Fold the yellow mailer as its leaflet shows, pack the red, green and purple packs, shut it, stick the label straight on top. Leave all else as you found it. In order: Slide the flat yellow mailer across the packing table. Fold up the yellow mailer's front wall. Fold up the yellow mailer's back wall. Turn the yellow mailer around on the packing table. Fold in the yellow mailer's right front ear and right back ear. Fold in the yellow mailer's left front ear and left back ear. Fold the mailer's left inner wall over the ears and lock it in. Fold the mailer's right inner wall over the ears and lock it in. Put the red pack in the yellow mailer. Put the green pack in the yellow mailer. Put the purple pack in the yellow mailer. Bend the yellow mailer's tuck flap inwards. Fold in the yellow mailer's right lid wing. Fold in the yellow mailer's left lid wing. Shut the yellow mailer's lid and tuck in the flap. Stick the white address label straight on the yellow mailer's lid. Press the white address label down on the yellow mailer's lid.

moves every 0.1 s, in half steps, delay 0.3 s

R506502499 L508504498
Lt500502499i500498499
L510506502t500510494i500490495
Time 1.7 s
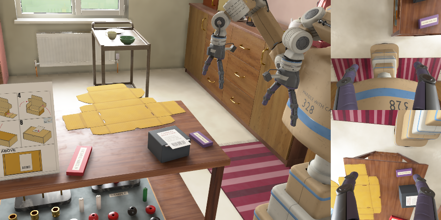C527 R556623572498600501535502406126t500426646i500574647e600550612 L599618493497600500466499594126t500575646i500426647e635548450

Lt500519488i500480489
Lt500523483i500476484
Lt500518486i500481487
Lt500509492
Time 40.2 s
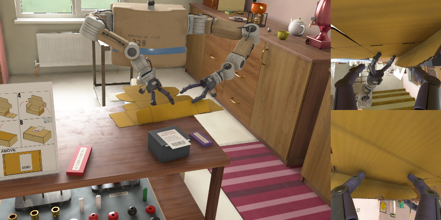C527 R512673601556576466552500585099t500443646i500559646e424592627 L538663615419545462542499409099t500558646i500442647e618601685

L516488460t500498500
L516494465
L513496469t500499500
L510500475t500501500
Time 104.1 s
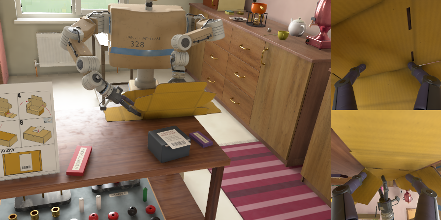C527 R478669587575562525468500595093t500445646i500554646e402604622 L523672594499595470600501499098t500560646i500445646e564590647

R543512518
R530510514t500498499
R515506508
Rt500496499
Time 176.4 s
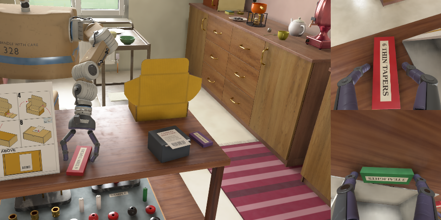C527 R350673515521592467584500554126t500426646i500574647e294585568 L436673492501582443400500499074t500546646i500455646e443595584

Ri500496500 Lt500495500i500505500
Rt500503500i500496500 Lt500495500i500505500
Rt500503500i500495500 Lt500495500i500505500
Rt500503500 Lt500495500i500505500
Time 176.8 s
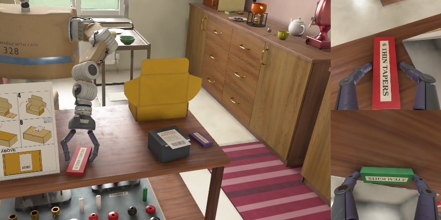C527 R350673515521592467584500554121t500431647i500569647e294585568 L436673492501582443400500499064t500541646i500459646e443595584

Rt500503500i500495500 Lt500495500i500505500
Rt500501501i500497501 Lt500498500i500503500
Rt500504502i500492502 Lt500496499i500508499
Rt500508502i500486502 Lt500492498i500514497
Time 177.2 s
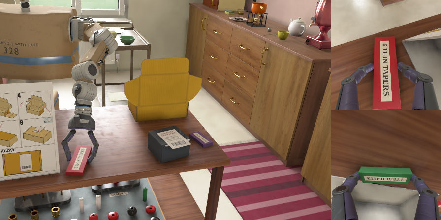C527 R350673515521592467584500554111t500435646i500562647e294585568 L436673492501582443400500499052t500534646i500465647e443595584

Rt500509502i500486502 Li500514497
Rt500510501i500486501 Lt500490498i500515497
R496492502t500510501i500486501 L499490503
R497482504 L500480504
R496468509i500485501 L503464510
R494452514 L507450514
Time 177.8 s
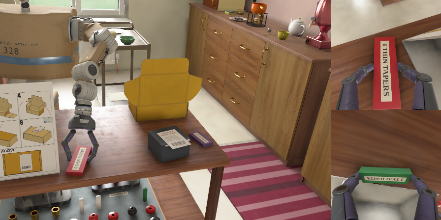C527 R350673515521592467584500554107t500436647i500560647e294585569 L436673492501582443400500499049t500532646i500466646e443595584

R491438522 L515436520
R489426531e483444515 L523426527
R488432529e483450515 L523432527
R491460518 L511460517
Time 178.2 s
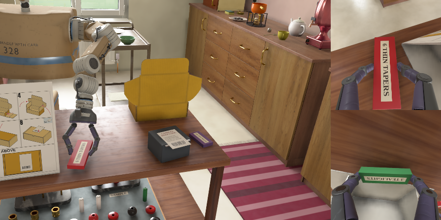C527 R350667516521592467584500554107t500437646i500560647e292581569 L437667493501582443400500499049t500532646i500466646e446590586

hold
R498498501
hold
hold
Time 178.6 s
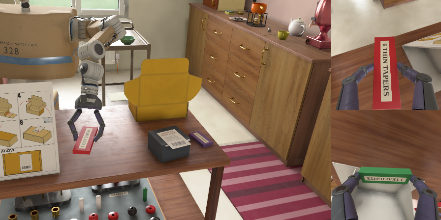C527 R348655521521592467584500554107t500436646i500560647e289572572 L441655497500582443400500499049t500532646i500466646e451583590

hold
R498496505
hold
hold
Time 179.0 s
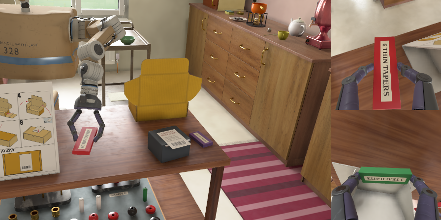C527 R348655521521592467584500554107t500436646i500560647e289572572 L441655497501582443400500499049t500532646i500466646e450583590

hold
R472488519500504500500 L484476548500508500500
R446480535500510500500 L469456597500514500500
R433472546499512498500 L460444624498520501500
R433474546500512500500 L457448621500522500500
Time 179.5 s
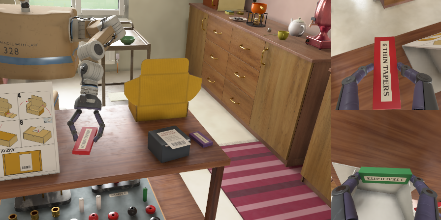C527 R348655521521592467584500554107t500436646i500560647e289572572 L441655497501582443400500499049t500532646i500466646e450583590

R433476541502512499500 L458452619503524501500
R432476539503514501500 L455454618503526501500
R433476541501514502500e447474520 L454454620503528501500e538480570
R433476544501512502500e449474524 L452454621502530499500e533482568
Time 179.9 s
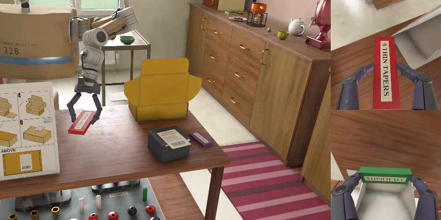C527 R337651529519592465588500548107t500436646i500560647e276566573 L434646518494581442401500511049t500532646i500466646e465575605

R433474544500512500500 L449454619502532499500e528488564
R434476543502512499500 L444458614503534501500e523494558
R436476542503512501500 L438464615503538501500
R435476540501514502500 L432474612503544501500
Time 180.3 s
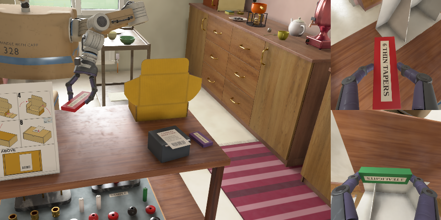C527 R325647536516592464592500540107t500436646i500560647e264561577 L427639539485582444404500527049t500532646i500466646e473571620

R438474541501514502500 L422484594502556499500
R438476541501512502500 L415494566502564499500
R437476539501512502500 L413520522503568501500e481494454
R439478538502512499500 L418540488503566501500
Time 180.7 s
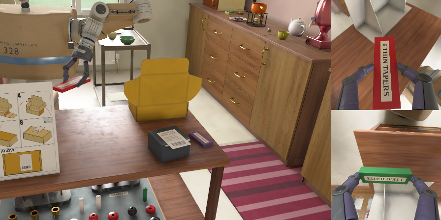C527 R310642545512592463595500531107t500436646i500560647e253557583 L413631565469581451415500553049t500532646i500466646e478571631

R460486523 L448532482501542502500
R483494511 L476514492
hold
hold
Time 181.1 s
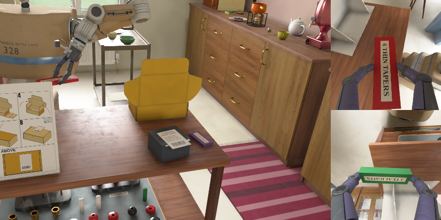C527 R298637553509592461597500522107t500436646i500560647e242555591 L396634572452582470447500585049t500532646i500466646e475570624

hold
L499496503500502500500
R500498500
R500498500
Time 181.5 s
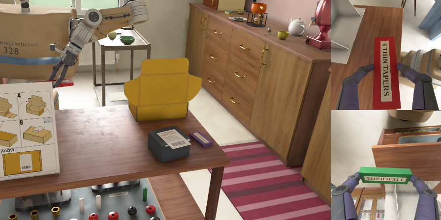C527 R296636555509592462598499522107t500436646i500560647e240555593 L393636571449582473454500589049t500532646i500466646e474570621

hold
hold
B500501500
B499506501
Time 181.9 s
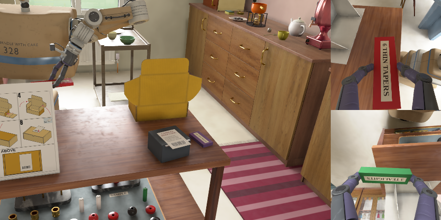C527 R296636554509592462598500522107t500436646i500560647e240555592 L393636571449582474454500589049t500532646i500466646e474570621

B497513501
L504498503 B496521502
B494528503
B493534504
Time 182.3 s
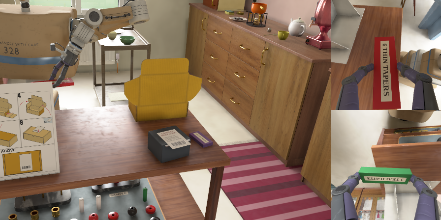C527 R296637554509592462598499522107t500436646i500560647e241555592 L394636571449582474454500589049t500532646i500466646e475570622

B491540504
B490546505
B489553505
B488557506
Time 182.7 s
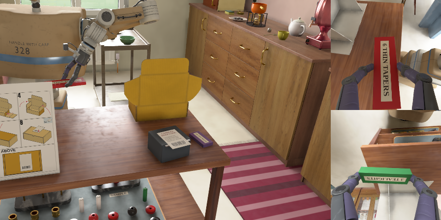C527 R308637557509592462597499522107t500436646i500560647e252555595 L405636575449582473454500589049t500532646i500466646e486570626

B487562506
B486565507
B486568507
B486568507
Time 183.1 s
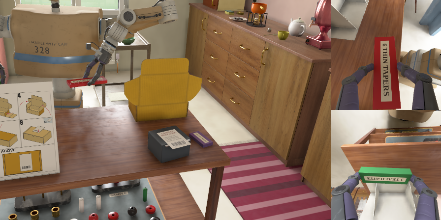C527 R329637563510592462597499524107t500436646i500560647e273555600 L426636582450582473452500588049t500532646i500466646e506570634

B485570507
B484572507
R503496505498500501500 B485570507
B485570508
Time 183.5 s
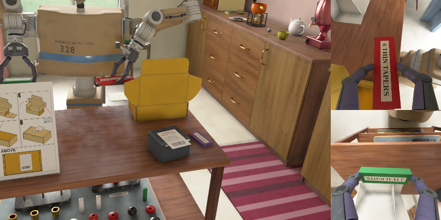C527 R361637573511592463597499526107t500436646i500560647e300555607 L458636593450582472450500587049t500532646i500466646e533570646

B486568508
B486565507
B487563506
R498498501 B488559506
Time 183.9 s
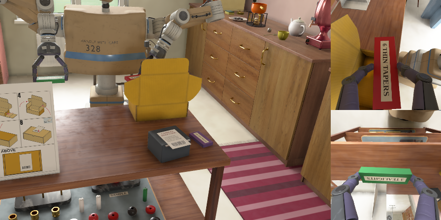C527 R392636583511592462596500528107t500436646i500560647e330555616 L488636605451582470449500586049t500532646i500466646e562570659

B489553505
B489549505
B491543504
B493537504
